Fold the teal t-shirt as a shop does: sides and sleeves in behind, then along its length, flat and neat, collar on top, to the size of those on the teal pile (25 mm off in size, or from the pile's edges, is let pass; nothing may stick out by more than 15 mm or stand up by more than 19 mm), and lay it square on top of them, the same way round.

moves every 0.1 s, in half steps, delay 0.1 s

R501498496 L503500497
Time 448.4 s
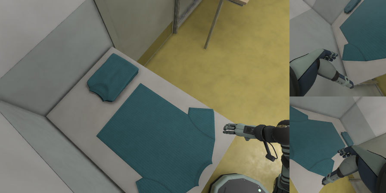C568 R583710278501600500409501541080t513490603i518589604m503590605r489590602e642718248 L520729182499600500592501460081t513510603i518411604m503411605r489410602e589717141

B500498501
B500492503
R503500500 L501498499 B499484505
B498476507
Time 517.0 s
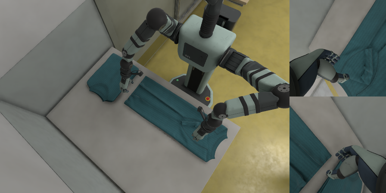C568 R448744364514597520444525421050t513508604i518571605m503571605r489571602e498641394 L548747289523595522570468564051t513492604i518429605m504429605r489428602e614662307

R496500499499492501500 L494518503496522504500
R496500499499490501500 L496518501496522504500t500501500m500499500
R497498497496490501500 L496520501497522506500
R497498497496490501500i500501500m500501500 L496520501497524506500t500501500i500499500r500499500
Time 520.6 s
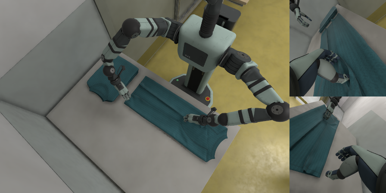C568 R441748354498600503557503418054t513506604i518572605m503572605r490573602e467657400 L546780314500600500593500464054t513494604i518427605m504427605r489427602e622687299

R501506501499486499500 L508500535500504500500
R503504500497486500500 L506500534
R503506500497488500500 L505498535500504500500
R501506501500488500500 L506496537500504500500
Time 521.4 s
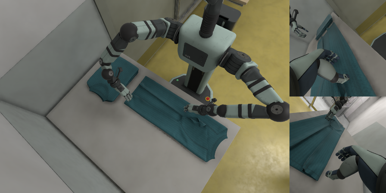C568 R442751353500600501571501430054t513506604i518572605m503572605r490573602e463663399 L547777330500600500590500457054t513494604i518427605m504427605r489427602e621686299

R501504501500492500500 L470442535500514500500
R503502500499492499500 L468438530500512500500
R503502500499492499500 L474448525500512500500
R501502501500492500500 L482464516500510500500e482478505
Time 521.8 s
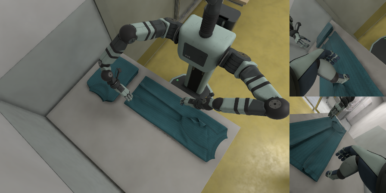C568 R442752353500600500576500435054t513506604i518572605m503572605r490573602e462665399 L540764336500600500586500448054t513494604i518427605m504427605r489427602e614677300

L492480509
R503500503
hold
hold
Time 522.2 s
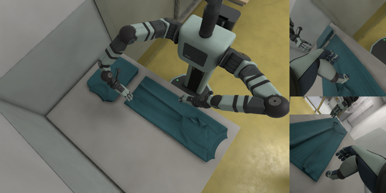C568 R442752353500600500578500437054t513506604i518572605m503572605r490573602e461666399 L538761338500600500584500446054t513494604i518427605m504427605r489427602e612674301

hold
hold
R504498501
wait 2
R501498501
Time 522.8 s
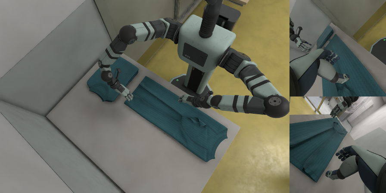C568 R442752353500600500578500437054t513506604i518572605m503572605r490573602e461666399 L538761338500600500584500446054t513494604i518427605m504427605r489427602e612674301

hold
hold
L503500486500502500500t500499500i500501500m500501500r500501500
L505502472t500498500i500502500m500502500
L508502466500502500500t500497500i500501500m500501500r500502500
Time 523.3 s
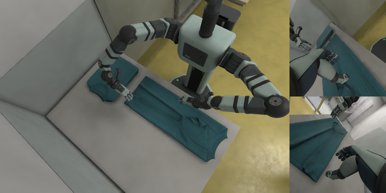C568 R442752353500600500578500437054t513506604i518572605m503572605r490573602e461666399 L538761336500600500583500445054t513494604i518428605m504427605r489427602e612674301

L508502466500504500500t500491500i500504500m500502500r500504500
L508504463t500497500i500503500m500503500r500502500
L508506460499504499500t500495500i500503500m500502500r500504500
L509508456t501487498i499508499m500505499
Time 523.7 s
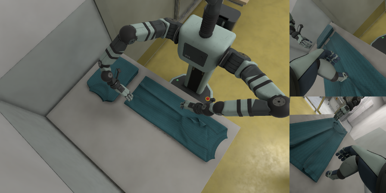C568 R442752353500600500578500437054t513506604i518572605m503572605r490573602e461666399 L540762327500600500582500443045t513488604i518431605m504430605r489430602e616675301

L509508453500504500500t500498500i500503500m500502500r500503500
L512510450500504500500i500503500m500504500r500503500
L513514449500504500500t500498500i500502500m500501500r500505500
L516516449t501488498i500507499m500503500
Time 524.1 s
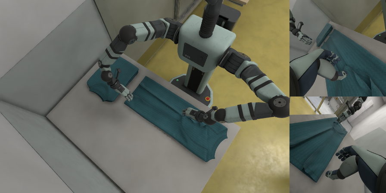C568 R442752353500600500578500437054t513506604i518572605m503572605r490573602e461666399 L542764316500600500580500441037t513484604i518436605m504434605r489434602e618676301

L515516447500504500500t500499500i500502500
L514518445t499502501i500502501m500504501r500503500
L516520443499504499500t499503502i500501501m500504501r500504500
L517522447m500504500
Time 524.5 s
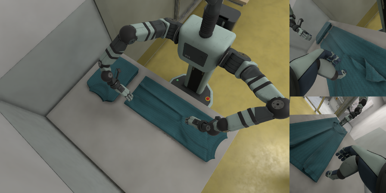C568 R443752353500600500578500437054t513506604i518572605m503572605r490573602e461666399 L545768304500600500579500439030t513481604i518439605m504437605r489438602e618678300

L517524453500502500500t500496499i500503499m500501499
R503498503 L515524462499502501500t500499500i500501500m500503500
L514524474i500501500
L515524487t500501500
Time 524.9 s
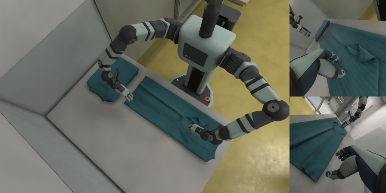C568 R443752353500600500578500437054t513506604i518572605m503572605r490573602e461666399 L548774294500600500578500437025t513479605i518442605m504440605r489441602e615681299

L516524498e504520496
L519524510500500500500
L522524518
L522514524
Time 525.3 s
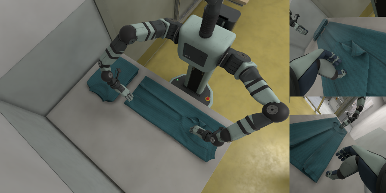C568 R443752353500600500578500437054t513506604i518572605m503572605r490573602e461666399 L552780294500600500578500437025t513479604i518442605m504442605r489441602e616684298

L520504525
L519498526
L519498526
L519496526
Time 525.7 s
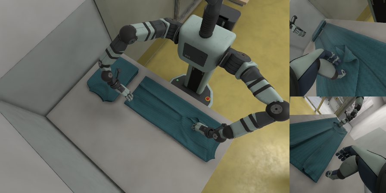C568 R443752353500600500578500437054t513506604i518572605m503572605r490573602e461666399 L556781299500600500578500437025t513479604i518442605m504442605r489441602e621685299

L520498525
L520498525
L520498525
L519498526
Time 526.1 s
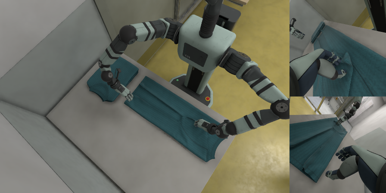C568 R443752353500600500578500437054t513506604i518572605m503572605r490573602e461666399 L561781304500600500578500437025t513479604i518442605m504442605r489441602e626685301

L519498526
L519500524
L519498524
L519498526
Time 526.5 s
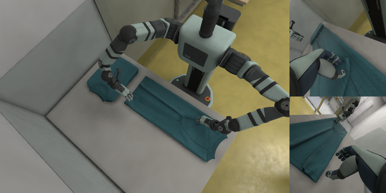C568 R443752353500600500578500437054t513506604i518572605m503572605r490573602e461666399 L565781309500600500578500437025t513479604i518442605m504442605r489441602e631686304

L519500526
L519498526e524512512
L520498525e526514514
L520498525e527516515
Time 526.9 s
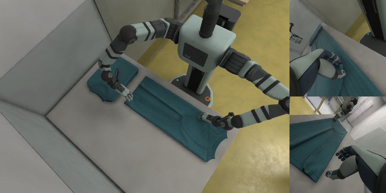C568 R443752353500600500578500437054t513506604i518572605m503572605r490573602e461666399 L569781315500600500578500437025t513479604i518442605m504442605r489441602e637688307

L519496524
L516486521
L512472514499500499500t500502500i500498500m500499500r500499500
L500458506496500496500t500503500i500497500m500497500r500497500
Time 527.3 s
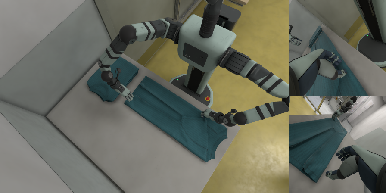C568 R443752353500600500578500437054t513506604i518572605m503572605r490573602e461666398 L572779319500600500578500437025t513479604i518442605m504442605r489441602e644692311

L491448497493500490500t500502500i500498500m500499500r500499500
L483442489493500487500t500504500i500496500m500496500r500496500
L476440482491500489500t500501500i500499500m500499500r500499500
L471444481491500489500t500504500i500496500m500496500r500496500
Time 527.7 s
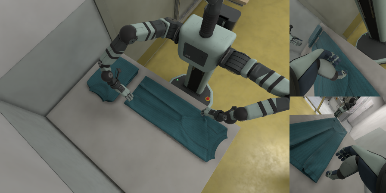C568 R443752353500600500578500437054t513506604i518572605m503572605r490573602e461666398 L570768317507600495577491437031t512483604i518439605m504439605r489438602e643686311

L473450482493500490500t500501500i500499500m500499500r500499500
L480462489494500492500t500504500i500496500m500496500r500496500
L489474495496500496500t500507500i500494500m500494500r500494500
Li500494500m500494500r500494500
